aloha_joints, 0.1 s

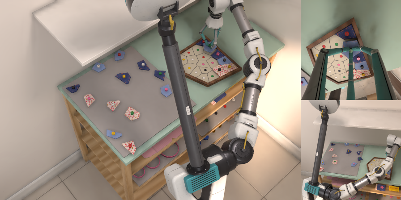R joints 147 47 -97 42 -87 109 -51, 785 -463 53, 0 0 -100, -71 -71 0, 10, tips 0 -12 199, 10 5 200, -10 6 200. Torso joints 14. Base. Camera -278 423 1445, 52 -26 -81, -45 -89 0
[2.572, 0.813, -1.700, 0.726, -1.521, 1.907, -0.885, 0.06, 0.000, -0.012, 0.199, 0.010, 0.005, 0.200, -0.010, 0.006, 0.200, 0.014, 0.000, 0.000, 0.000]

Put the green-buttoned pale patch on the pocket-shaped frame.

[2.569, 0.815, -1.699, 0.731, -1.520, 1.904, -0.886, 0.00, 0.000, -0.007, 0.198, 0.000, 0.001, 0.196, -0.001, 0.000, 0.196, 0.014, 0.000, 0.000, 0.000]
